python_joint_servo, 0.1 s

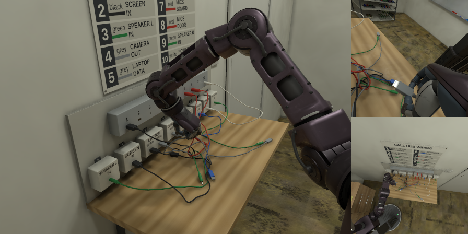R joints -14 141 -31 94 -43 81 9, 270 -515 1040, 7 -33 -94, -90 38 -21, 5, tips 13 27 90, 15 49 91, 5 38 52, -8 37 47, -18 36 43. Torso joints 626. Base. Camera 447 191 1422, -18 -90 -40, -97 22 -5
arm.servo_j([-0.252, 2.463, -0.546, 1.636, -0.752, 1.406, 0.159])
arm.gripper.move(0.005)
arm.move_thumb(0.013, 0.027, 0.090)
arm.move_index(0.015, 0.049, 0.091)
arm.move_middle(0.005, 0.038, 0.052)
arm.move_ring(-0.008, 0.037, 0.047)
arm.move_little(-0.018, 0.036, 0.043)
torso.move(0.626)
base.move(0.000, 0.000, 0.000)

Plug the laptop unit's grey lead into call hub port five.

arm.servo_j([-0.170, 2.464, -0.608, 1.637, -0.887, 1.400, -0.016])
arm.gripper.move(0.000)
arm.move_thumb(0.018, 0.051, 0.074)
arm.move_index(0.020, 0.028, 0.076)
arm.move_middle(0.005, 0.038, 0.053)
arm.move_ring(-0.009, 0.036, 0.046)
